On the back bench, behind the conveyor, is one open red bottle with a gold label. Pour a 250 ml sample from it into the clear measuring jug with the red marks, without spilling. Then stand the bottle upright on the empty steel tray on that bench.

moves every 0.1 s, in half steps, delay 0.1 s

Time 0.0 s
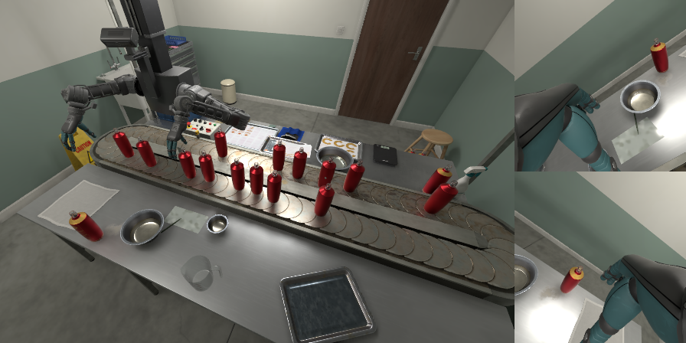C544 R285656469500600500462500407096t515488623i521606624m504606625r487607622e234636556 L400666465500600501538499592096t515512623i521394624m504394625r487393622e474664530

hold
R500496500 L500496500
R500488500e500488500 L500488500e500488500
R500476500e500474500 L500476500e500476500
R500464500e500464500 L500464500e500464500
R500456500e502458499 L500454500e501454497
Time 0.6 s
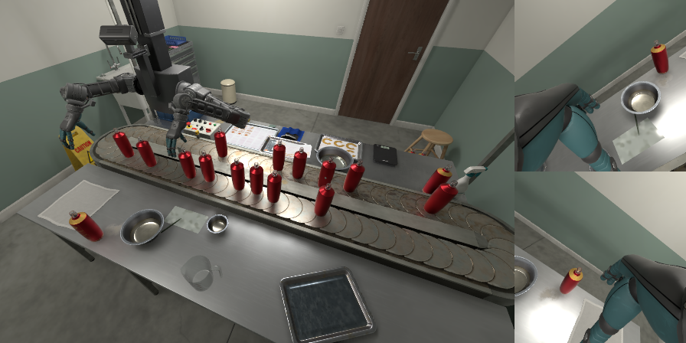C544 R285651469500600500462500407096t515488623i521606624m504606625r487607622e234631556 L400661465500600501539499592096t515512623i521394624m504394625r487393622e474659530

R500454500e502460499 L500454500e501454497
R500458500e502462499 L500460500e499460498
R500464500e500464500 L500464500e500464500
R500466500e500464500 L500466500e500466500
R500470500e500468500 L500468500e498468501
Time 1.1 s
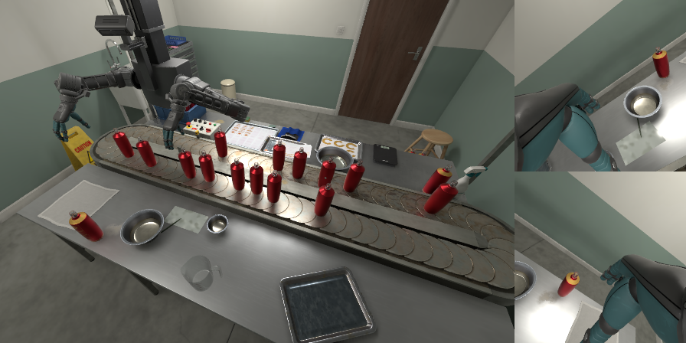C544 R285640469500600500462500407096t515488623i521606624m504606625r487607622e234621555 L400650465500600501538499592096t515512623i521394624m504394625r487393622e475648529

R500462500e500462500 L500462500e500462500
R500462500e500462500 L500464500e500462500
R500464500e500466500 L500464500e500464500
R500466500e500466500 L500466500e498466501
R500462500e500460500 L500462500e498462501
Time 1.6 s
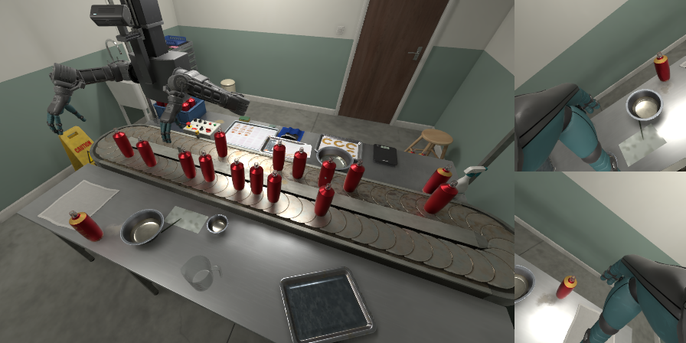C544 R285630469500600500462500407096t515488623i521606624m504606625r487607622e234611555 L400640465500600501538499592096t515512623i521394624m504394625r487393622e474639530

R500458500e500456500 L500458500e500458500
R500458500e500458500 L500458500e500458500
R500458500e500460500 L500458500e500458500
R500458500e500458500 L500458500e500458500
R500460500e500460500 L500460500e500460500
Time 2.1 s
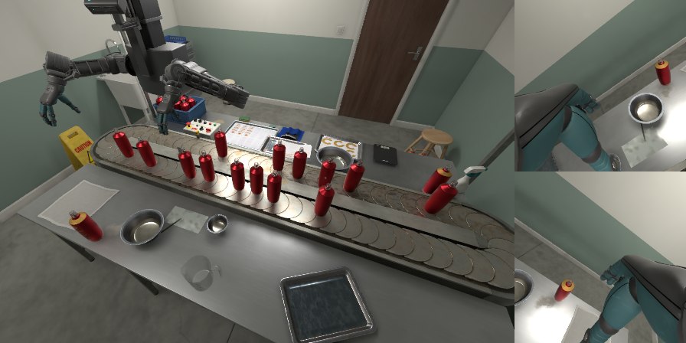C544 R285619469500600500462500407096t515488623i521606624m504606625r487607622e234600555 L400628465500600501538499592096t515512623i521394624m504394625r487393622e474627530

R500462500e500462500 L500462500e500462500
R500468500e498466501 L500470500e498468501
R500480500e498472501 L500480500e497478503
R500492500
L500498500
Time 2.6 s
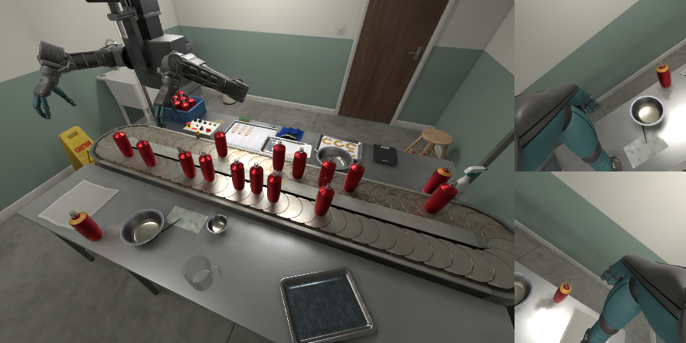C544 R285612469500600500462500407096t515488623i521606624m504606625r487607622e234592556 L400622465500600501538500592096t515512623i521394624m504394625r487393622e474621530

hold
hold
hold
hold
B500500504
B500501511
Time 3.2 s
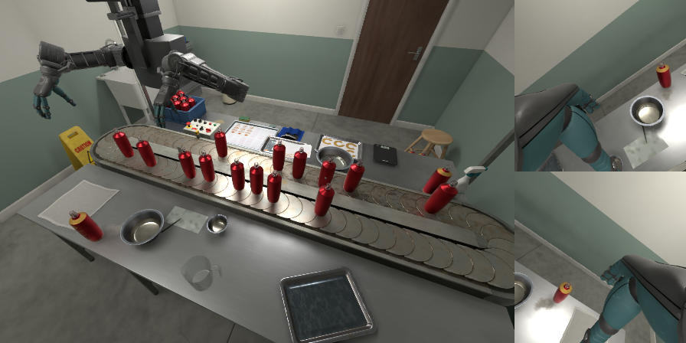C544 R286612468500600500462500407096t515488623i521606624m504606625r487607622e234592555 L400622465500600501538499592096t515512623i521394624m504394625r487393622e474621531

R500500500 B500502520
B500502529
B500502536
B500503543
B500504551
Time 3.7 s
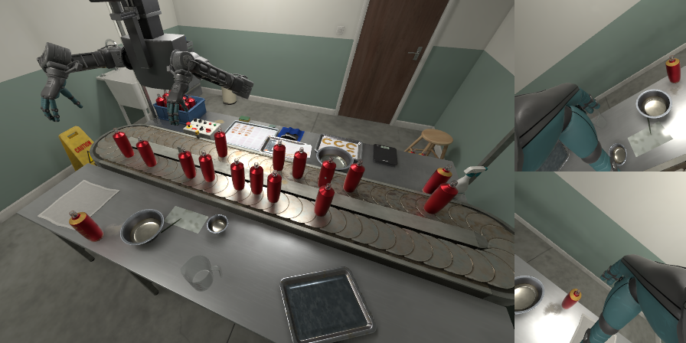C544 R302612461500600500473500404096t515488623i521606624m504606625r487607622e241592542 L416622471500600501527500596096t515512623i521394624m504394625r487393622e483621545

B501505558
B501505563
B501505568
B502506572
B502506576
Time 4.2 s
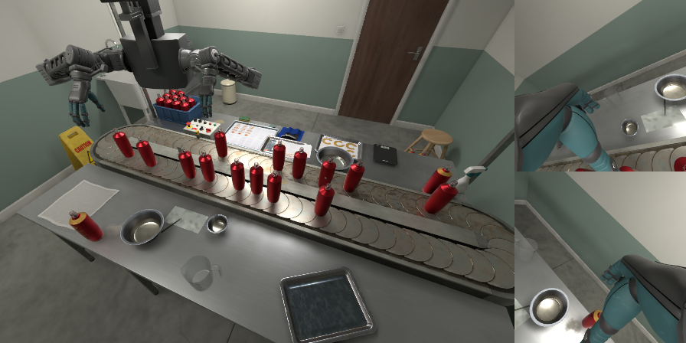C544 R339612452500600500497500400096t515488623i521606624m504606625r487607622e261592515 L448622489499600500504500600096t515512623i521394624m504394625r487393622e495621576

B502507580
B503507582
B504506583
B504506583
B504506583
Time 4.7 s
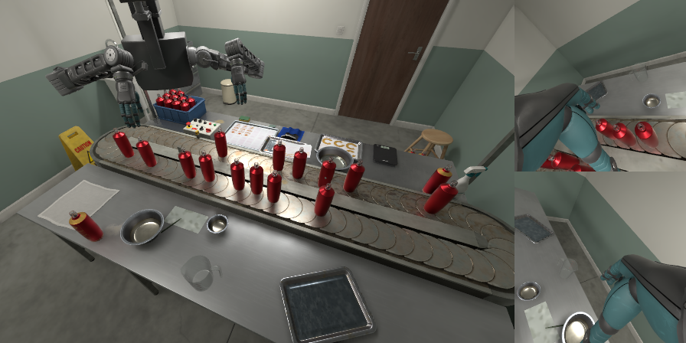C544 R388612453500600500527500404096t515488623i521606624m504606625r487607622e294592489 L480622521499600500473500596096t515512623i521394624m504394625r487393622e498621618

B504506582
B504505581
B505504578
B505504574
B504504569
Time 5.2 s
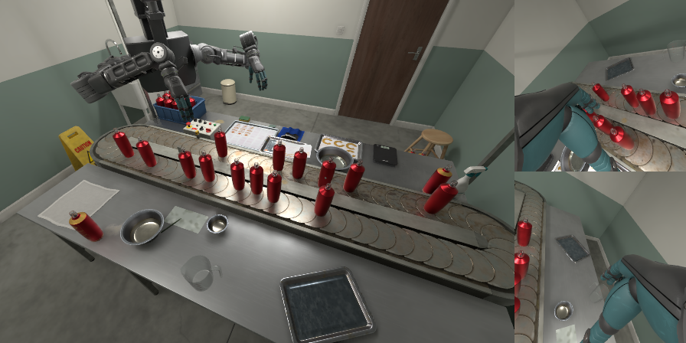C544 R432612466500600500554500416096t515488623i521606624m504606625r487607622e331592474 L500622559499600500446500584096t515512623i521394624m504394625r487393622e489621657

B504503564
B504502558
L499500498 B504502552
B503502545
B503501537
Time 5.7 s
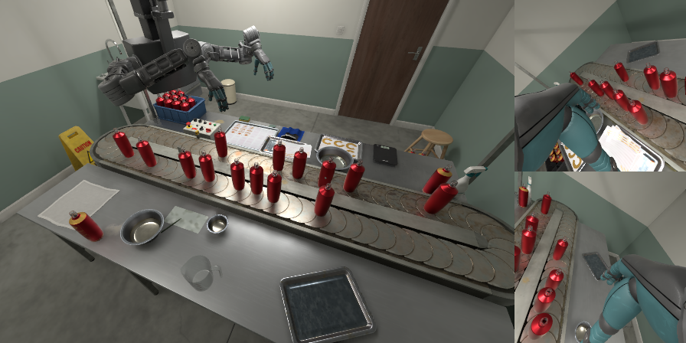C544 R460612483500600500571500429096t515488623i521606624m504606625r487607622e360592469 L507622588499600500430500571096t515512623i521394624m504394625r487393622e476621681

B502500530
B501501522
B501501514
hold
hold
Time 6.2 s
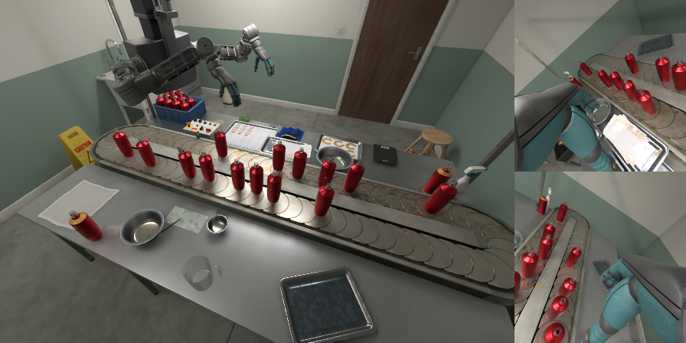C544 R468612490500600500576500435096t515488623i521606624m504606625r487607622e370592469 L508622598499600500425500566096t515512623i521394624m504394625r487393622e470620689

hold
hold
hold
hold
R500502500502500499500
R499504498506502498500
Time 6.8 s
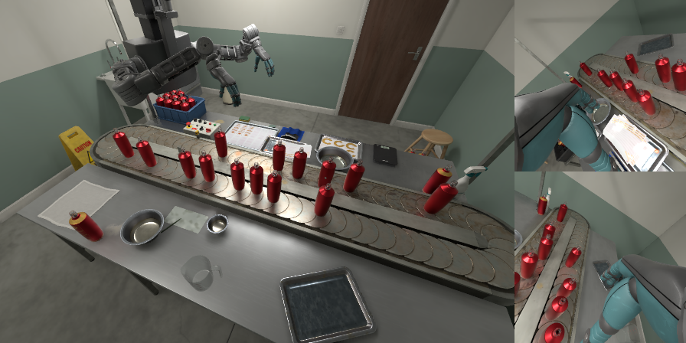C544 R468612490500600500576500435096t515488623i521606624m504606625r487607622e369592469 L508622598499600500425499566096t515512623i521394624m504394625r487393622e470620689

R499508496510506497500
R498512494515510493500e485506492
R498516492522512491500e477510488
R495518491528516489500e475516487
R495522489532520488500e468522485
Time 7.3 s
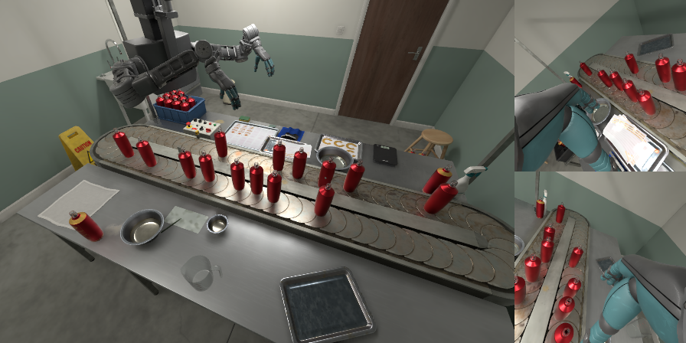C544 R468615489506599514571506429096t515488623i521606624m504606625r487607622e365595466 L508622597499600500425499566096t515512623i521394624m504394625r487393622e470620689

R494524487538522488500e464522484
R493522483544526486500e459526483
R490522480550532485500e453528483
R487522479556538485500e442528482
R483520474560542485500e441526485
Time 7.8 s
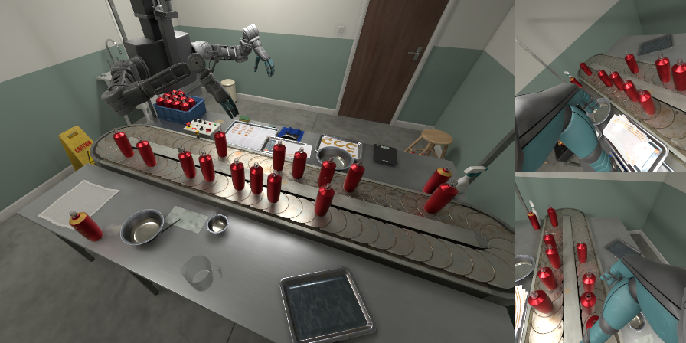C544 R467621486526584547553528420096t515488623i521606624m504606625r487607622e353602462 L508622598499600500425500566096t515512623i521394624m504394625r487393622e470620689

R482516468562546485500e433532487
R477512461567550485500e430532490
R473510454574554488500e422528493
R468506445577558486500e419522496
R461504437580560488500e412516500
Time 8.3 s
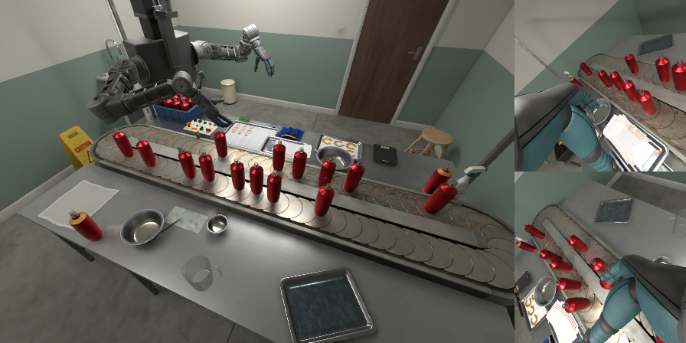C544 R462623477563540567524571434096t515488623i521606624m504606625r487607622e334609460 L508622598499600500425500566096t515512623i521394624m504394625r487393622e470621689

R454502426582564489500
R447500418587566490500
R440502410589568489500
R430502402591570488500
R420502399591570488500
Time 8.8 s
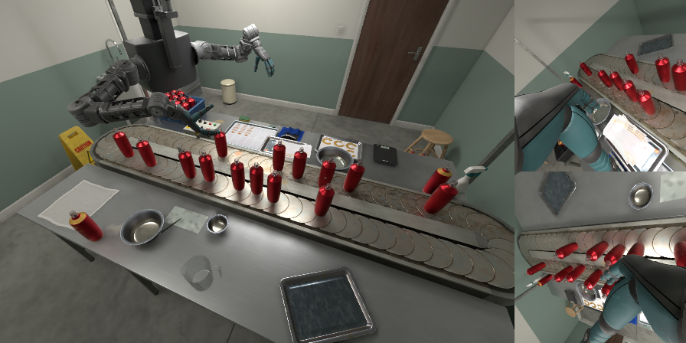C544 R450621454596490526511599497096t515488623i521606624m504606625r487607622e310611463 L508622598499600500425500566096t515512623i521394624m504394625r487393622e470620689

R411502396592570486500
R405502396591572482500
R396504396588572479500
R390506402585570476500
R387506407580568473500
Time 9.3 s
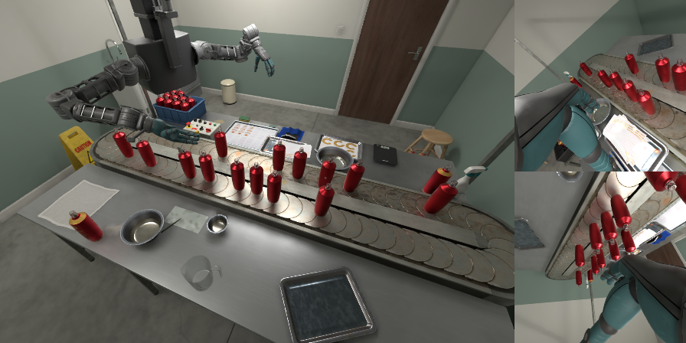C544 R424622423585486449546569556096t515488623i521606624m504606625r487607622e288603472 L508622598499600500425500566096t515512623i521394624m504394625r487393622e470620689

R385506414573566471500
R384504423568564468500
R385502433561562466500
R387498439552560465500
R391496446542556462500e471448536
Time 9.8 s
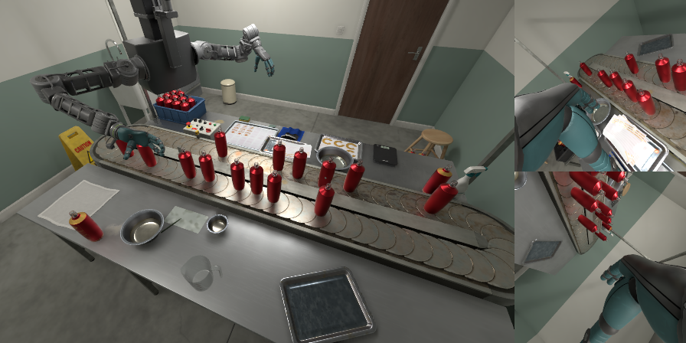C544 R391624400539515409590514541096t515488623i521606624m504606625r487607622e276589482 L508622598499600500425500566096t515512623i521394624m504394625r487393622e470620689

R394492456536552460500e479448534
R398488463531548459500e482446535
R402482468527546458500e485450534
R408478472520542458500e491454530
R413476477515538460500e492456530
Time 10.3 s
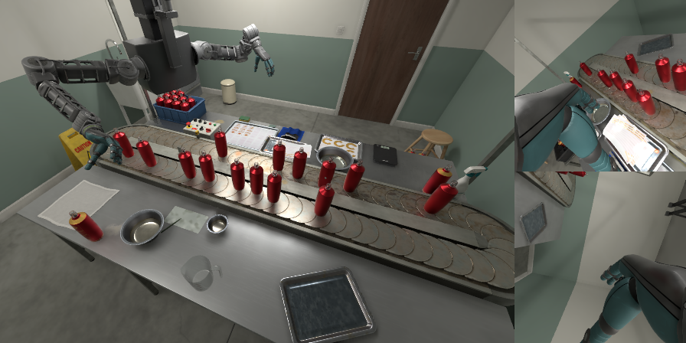C544 R362622389506536407596471495096t515488623i521606624m504606625r487607622e271576491 L508622597499600500425500566096t515512623i521394624m504394625r487393622e470620689

R421472481509534462500e498458526
R427470487505530463500e500458525
R432468492501526464500e501462523
R439468494500522466500e503466522
R446468494499520469500e504470520
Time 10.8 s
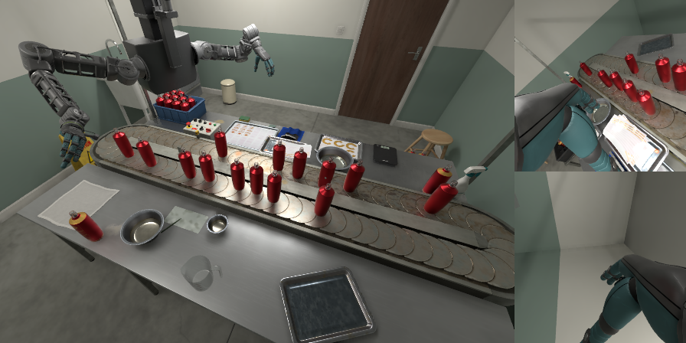C544 R341614385494542410574442468096t515488623i521606624m504606625r487607622e271566498 L508622598499600500425499566096t515512623i521394624m504394625r487393622e470620689

R453468496498518473500e505472517
R460470498497514476500e505474515
R465474501496510480500e504478513
R471478501495508483500e504482511
R477482501496508487500e504486507
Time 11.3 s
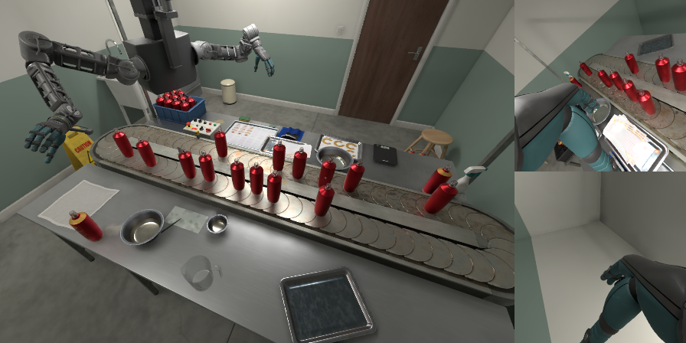C544 R329606384491542410554426461096t515488623i521606624m504606625r487607622e272559502 L508622598499600500425499566096t515512623i521394624m504394625r487393622e470620689

R485488500497506490500e504490505
R490490501498504494500e501494504
Re501498502
R498498501499500498500
hold
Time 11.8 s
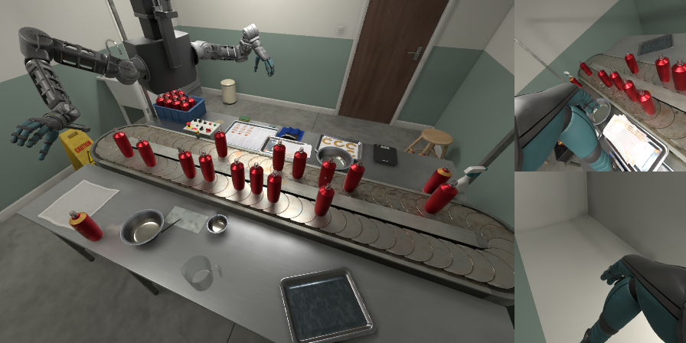C544 R326604385491541409548422460096t515488623i521606624m504606625r487607622e273558503 L508622598499600500425499566096t515512623i521394624m504394625r487393622e470620689

hold
hold
Re516482497
Re530466495
R502500499e537460493
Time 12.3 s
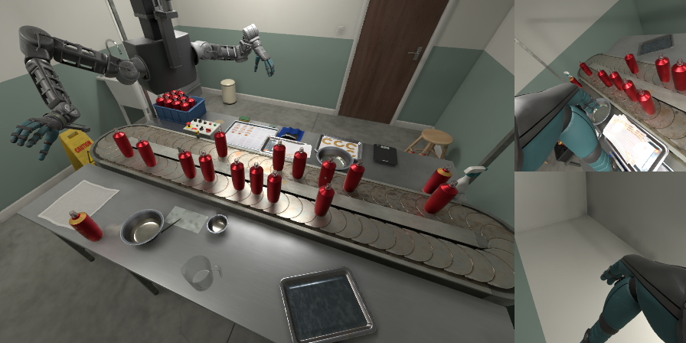C544 R326604385491541409547421460096t515488623i521606624m504606625r487607622e276555503 L508622598499600500425499566096t515512623i521394624m504394625r487393622e470620689

Re539460492
R502500499e543462491
Re546462492
Re548464491
R507508496e541480483
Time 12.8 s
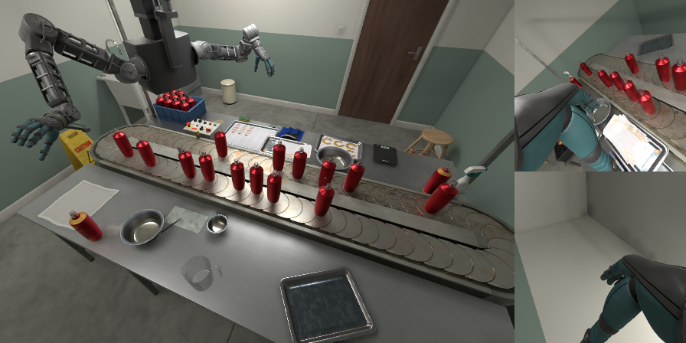C544 R326604385491541409547421460096t515488623i521606624m504606625r487607622e287545500 L508622598499600500425499566096t515512623i521394624m504394625r487393622e470620689

R517528488496504495500e520512464
R527550479495508489500e504546444
R537568472495510485500e494574428
R544582467494512481500e491598423
R544590467493514479500e489624424
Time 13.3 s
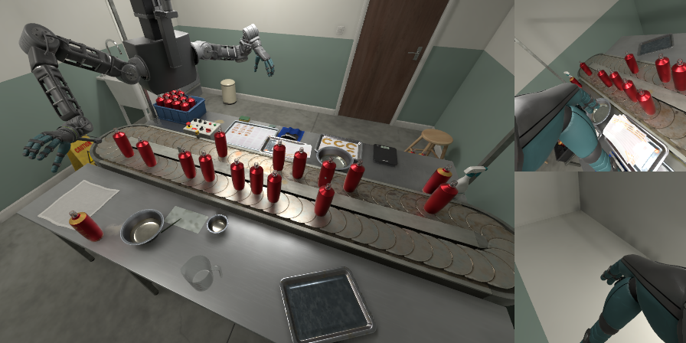C544 R334618378489538408535415460096t515488623i521606624m504606625r487607622e289558485 L508622597499600500425499566096t515512623i521394624m504394625r487393622e470620689

R541592470493514479500e484642436
R536584474493512479500e485646452
R531578478495512478500e485654471
R524574482496510480500
R514568485496510480500
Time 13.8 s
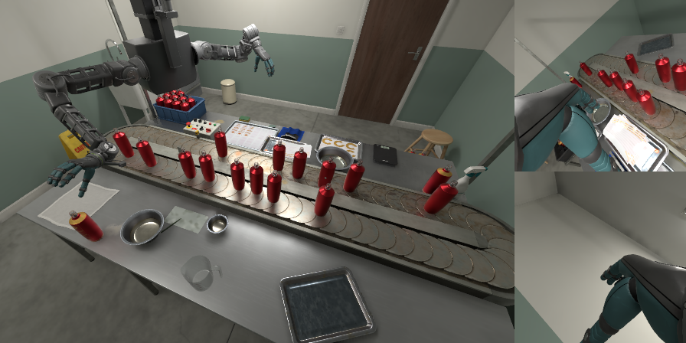C544 R343640372484536408513409462096t515488623i521606624m504606625r487607622e284599475 L508622597499600500425499566096t515512623i521394624m504394625r487393622e470620689

R511566488496510480500
R510574491497510476500
R508588493497512471500
R501594502500512466500
R488588510501510464500
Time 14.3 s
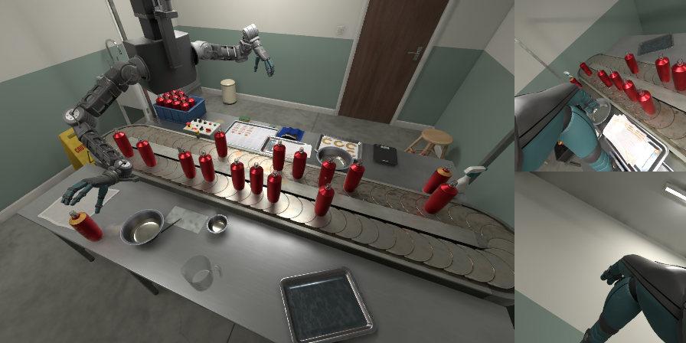C544 R345661370483539409487408463096t515488623i521606624m504606625r487607622e291636480 L508622598500600500425499566096t515512623i521394624m504394625r487393622e470620689

R469578520501508464500
R455568531503508463500
R442558541506506465500
R431546549508502464500
R424534553508500466500e434452523
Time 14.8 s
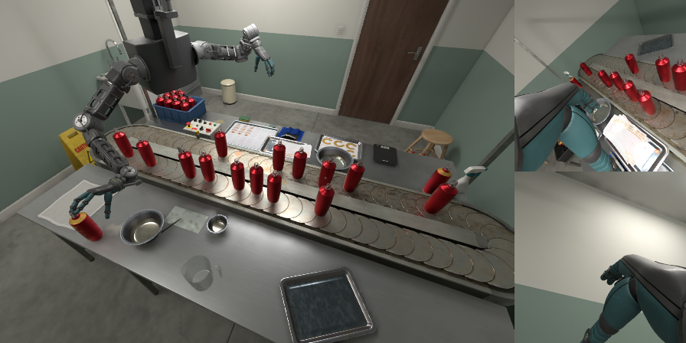C544 R332679379492546412455419462096t515488623i521606624m504606625r487607622e286640487 L508622598499600500425500566096t515512623i521394624m504394625r487393622e470621689

R426524552508498470500e433440521
R430518551509496474500e436456537
R433514552510496478500e437486566
R429510556510496478500e439510594
R419506557508496479500e443524620
